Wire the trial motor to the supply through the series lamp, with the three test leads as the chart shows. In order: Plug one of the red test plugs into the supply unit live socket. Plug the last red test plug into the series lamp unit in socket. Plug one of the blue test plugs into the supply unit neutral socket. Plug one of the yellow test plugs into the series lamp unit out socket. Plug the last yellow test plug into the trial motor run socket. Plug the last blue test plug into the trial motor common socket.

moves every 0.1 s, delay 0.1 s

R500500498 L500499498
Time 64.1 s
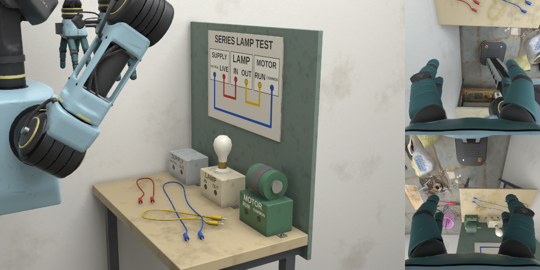C514 R449540555500600500450500586112t519434631i519566631m481566631r481434631e472506485 L408546632500600500550500414112t519566631i519434631m481434631r481566631e339513608

hold
hold
hold
R499499498
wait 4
L499500498t500499500i500501500m500501500r500499500
L499501498t500488500i500512500m500512500r500488500
L499502498
Lt500489500i500511500m500511500r500489500
Lt500489500i500511500m500511500r500489500
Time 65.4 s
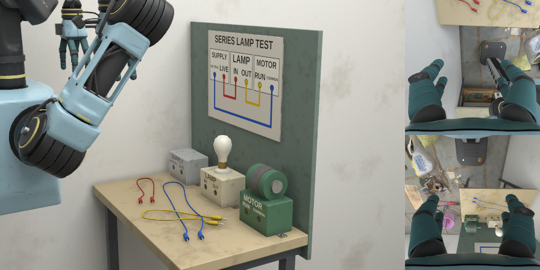C514 R449540555500600500450500586112t519434631i519566631m481566631r481434631e472506485 L408547632500600500550500414093t519554631i519445631m481445631r481555631e339513608

Lt500489498i500511500m500511500r500489500
Lt500489494i500511496m500511496r500489496
Lt500487486i500511490m500511490r500489490
Lt500485483i500515484m500515484r500485484
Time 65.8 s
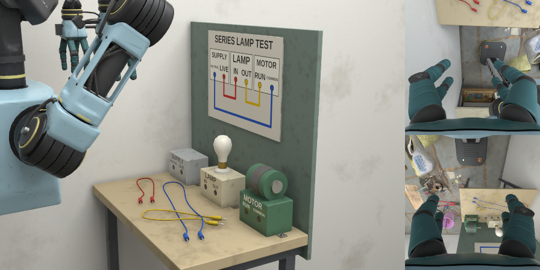C514 R449540555500600500450500586112t519434631i519566631m481566631r481434631e472506485 L408547632500600500550500414066t519540625i519458628m481458628r481542628e339513608

Lt500487486i500514484m500514484r500485484
Lt500490490i500512487m500512487r500488487
L499499497t500491495i500508491m500508491r500492491
Lt500493497i500508494m500508494r500492494
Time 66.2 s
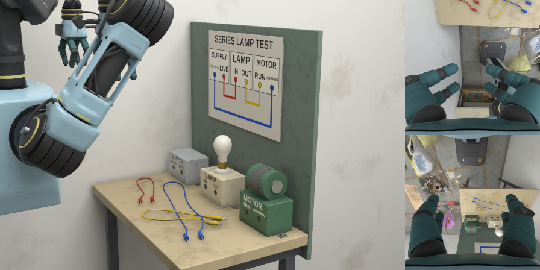C514 R449540555500600500450500586112t519434631i519566631m481566631r481434631e472506485 L408547632500600500550500414038t519526611i519472613m481472613r481528613e339513608

Lt500497499i500507497m500507497r500493497
Lt500498500i500503499m500503499r500497499
Lt500499499i500501499m500501499r500499499
Lt500496498i500504497m500504497r500496497
Lt500499500i500502500m500502500r500499500
Lt500500501 B503500500
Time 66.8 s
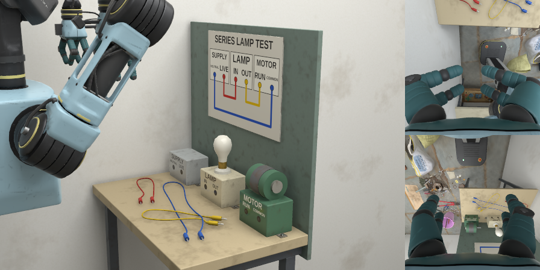C514 R449540555500600500450500586112t519434631i519566631m481566631r481434631e472506485 L408547632500600500550500414023t519519608i519480608m481480608r481520608e339513608

B512499500
B524497500
B536496500
B544495500
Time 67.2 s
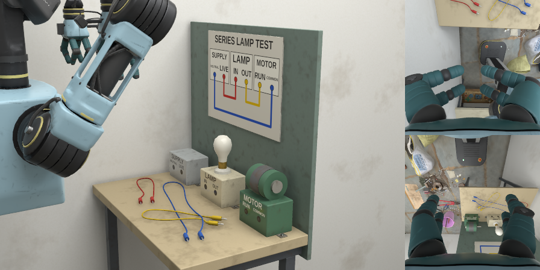C514 R452539556501600500450500586112t519434631i519566631m481566631r481434631e477506487 L411546633501600500550500414023t519519609i519480609m481480609r481520609e343513610

B549494500
B549494500
B546495500
B539496500
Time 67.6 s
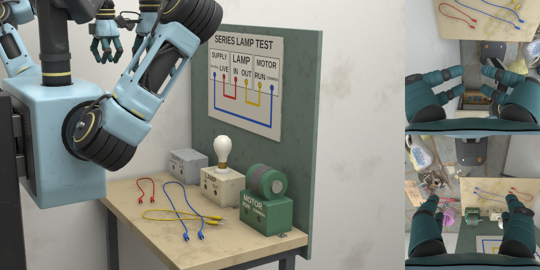C514 R476540566500600500450500586112t519434631i519566631m481566631r481434631e500506497 L435547643500600500550500414023t519520609i519480609m481480609r481521609e366513620

B529497500
R496499497 B516498500
hold
hold
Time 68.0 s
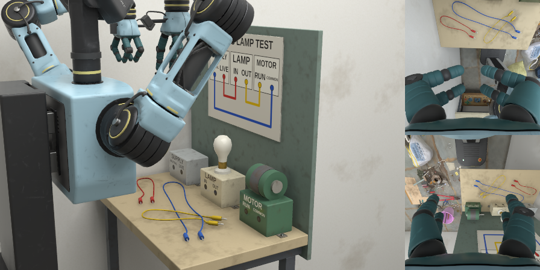C514 R485540571500600500450500586112t519434631i519566631m481566631r481434631e508506500 L444547648500600500550500414023t519520609i519480609m481480609r481521609e373514623

hold
hold
hold
hold
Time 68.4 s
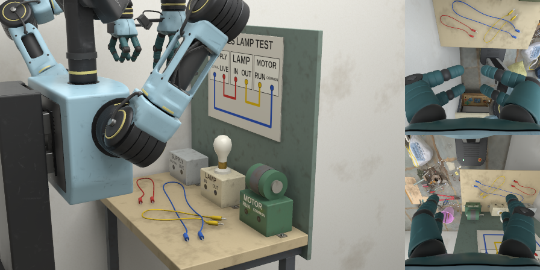C514 R483540570500600500450500586112t519434631i519566631m481566631r481434631e508506501 L443546647500600500550500414023t519520609i519480609m481480609r481521609e374513624

hold
hold
hold
hold
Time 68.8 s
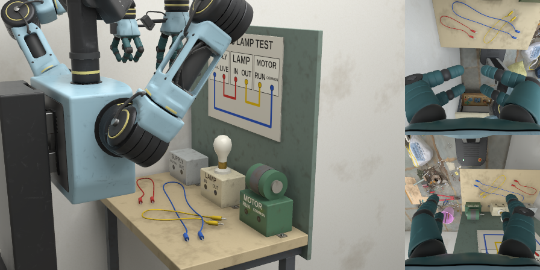C514 R484540570500600500450500586112t519434631i519566631m481566631r481434631e508506501 L444547647500600500550500414023t519520609i519480609m481480609r481521609e374513624

hold
hold
L500500499
L500503501500499500500
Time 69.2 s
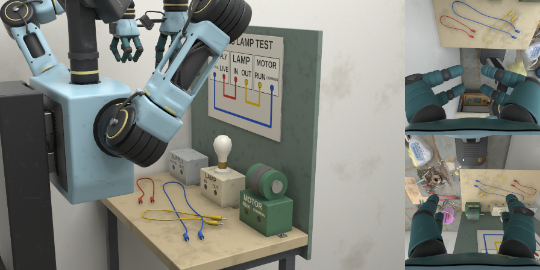C514 R484540570500600500450500586112t519434631i519566631m481566631r481434631e508506501 L443547647500600500550500414023t519520609i519480609m481480609r481521609e374513624

L500511507500496501500e502508513
L502522515500493502500e504515524
L505534524501490503500e506524534
L508546530501487504500e508533541
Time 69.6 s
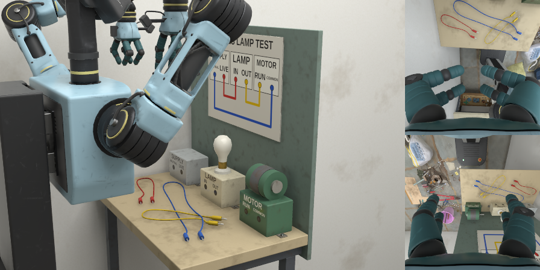C514 R484540570500600500450500586112t519434631i519566631m481566631r481434631e508506501 L444552651498600499555500416023t519520609i519480609m481480609r481521609e375518630

L510558533502484504500e510544545
L511569532502481503500e511556547
L513579528503478502500e511568544
L514588523503475501500e510578538
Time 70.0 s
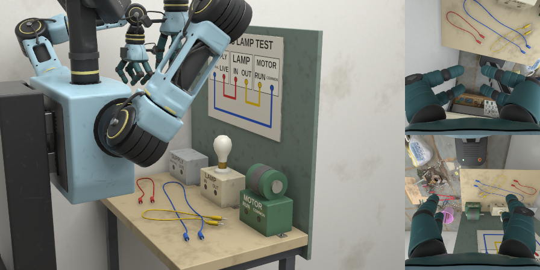C514 R484540570500600500450500586112t519434631i519566631m481566631r481434631e508506500 L447572662494600499570504429023t519520609i519480609m481480609r481521609e379535646

L515594516503473499500e511586529
L515595507503470498500e509591517
L514594498503469497500e507592505
L511589490503467497500e505589493
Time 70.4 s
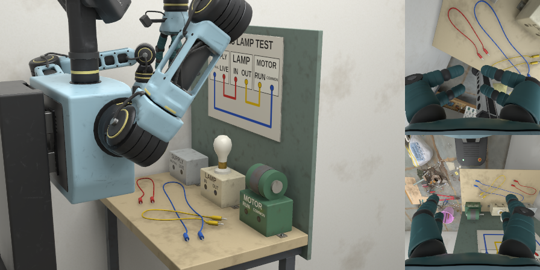C514 R484540571500600500450500586112t519434631i519566631m481566631r481434631e508506500 L452600668494600499587505451023t519520609i519480609m481480609r481521609e381557653

L508582484503467496500e502583482
L505573480502468496500e501573475
L502562478502471497500e499563471
L500551479501474498500e499551471
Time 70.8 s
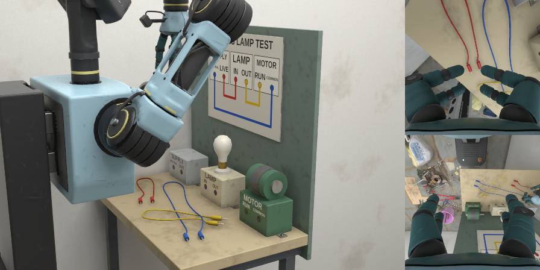C514 R484540570500600500450500586112t519434631i519566631m481566631r481434631e508506500 L455633664498600499600502492023t519520609i519480609m481480609r481521609e383591647

L499539481501479499500e499539474
L499526486501484499500e499527480
L499514491e499515487
L499506495
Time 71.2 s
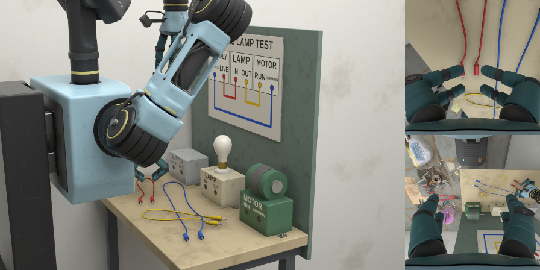C514 R484540570500600500450500586112t519434631i519566631m481566631r481434631e508506500 L455645658500600499599501515023t519520609i519480609m481480609r481521609e382601640

hold
hold
hold
L503506501500499500500t500498500i500502500m500502500r500498500e502496505
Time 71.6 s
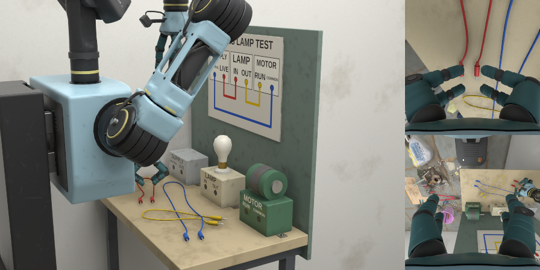C514 R484540570500600500450500586112t519434631i519566631m481566631r481434631e508506500 L455647658500600500598500518023t519520609i519480609m481480609r481521609e382603639

L506514504t500498499i500503499m500503499r500497499e503493508
L507523506t500499500i500501500m500501500r500499500
L506529506r500499500
L503527503
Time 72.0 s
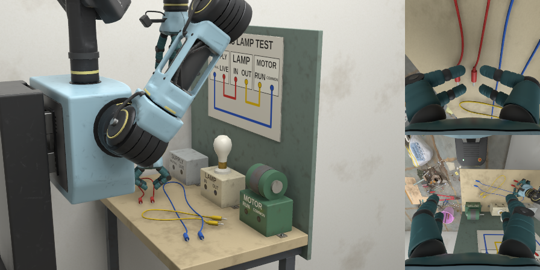C514 R484540570500600500450500586112t519434631i519566631m481566631r481434631e508506500 L457652659499600499598501519020t519518609i519482609m481482609r481519609e383601640

L501522500
L500517499
L499513499
L500508499
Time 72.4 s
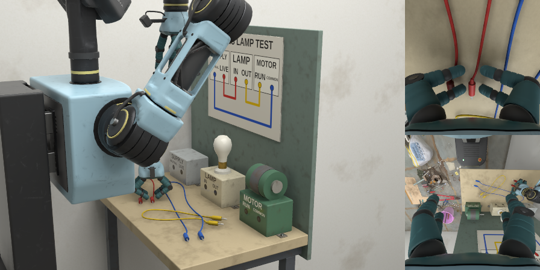C514 R484540570500600500450500586112t519434631i519566631m481566631r481434631e508506500 L458660660500600499598501519020t519518609i519482609m481482609r481518609e384603639

hold
L499503499
Lt500495500i500505500m500504500r500495500
Lm500504501
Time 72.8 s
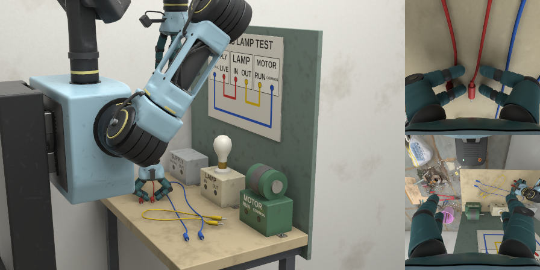C514 R484540570500600500450500586112t519434631i519566631m481566631r481434631e508506501 L458661660500600500598500519019t519517609i519482609m481483608r481518609e384603639

Lm500504501
Lt500496501i500504501m500504502r500496501
Lt500496501i500504501m500504501r500496501
Lt500496501i500504501m500499501r500501501
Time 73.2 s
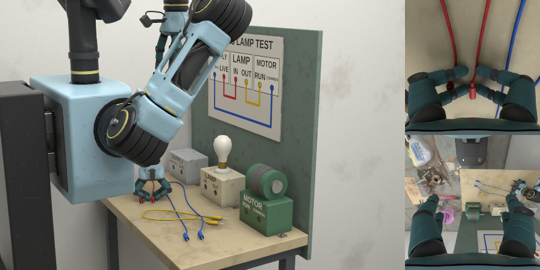C514 R484540570500600500450500586112t519434631i519566631m481566631r481434631e508506501 L458661660500600500598500519007t519511609i519488609m481487609r481513609e384603639

Lt500495500i500505500
Lt500495500i500505500m500498500
Lt500495501i500504501
Lt500496501i500504501
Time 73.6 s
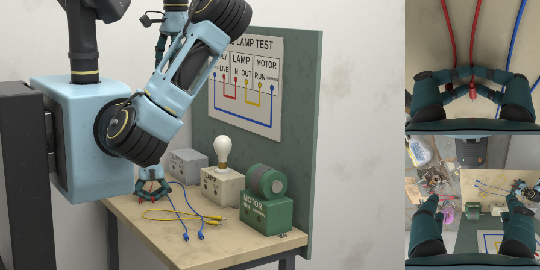C514 R484540570500600500450500586112t519434631i519566631m481566631r481434631e508506501 L458661660500600500598500519000t519506609i519492609m481486608r481513608e384603639

Lt500495501i500505501
Lt500495500i500505500
Lt500497498i500504497m500504498r500496498
Lt500492493i500512490m500512493r500488492
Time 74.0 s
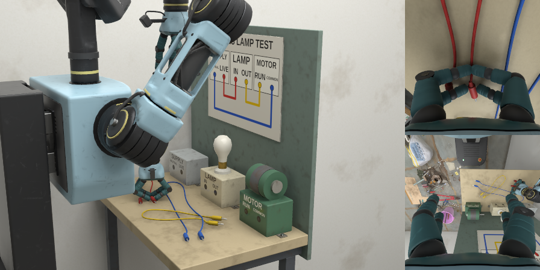C514 R484540570500600500450500586112t519434631i519566631m481566631r481434631e508506501 L458661660500600500598500519000t519505610i519492610m481486609r481514609e384603639

Lt500488488i500518483m500518486r500482485
Lt500487488i500520481m500518485r500481484
L499502499
L499498499r500483485
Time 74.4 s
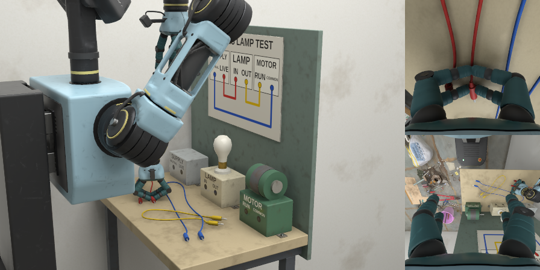C514 R484540570500600500450500586112t519434631i519566631m481566631r481434631e508506501 L458661660500600500598500519000t519504609i519493609m481489607r481511607e384603639

L499494499
L499487499
L500480498
L500478498
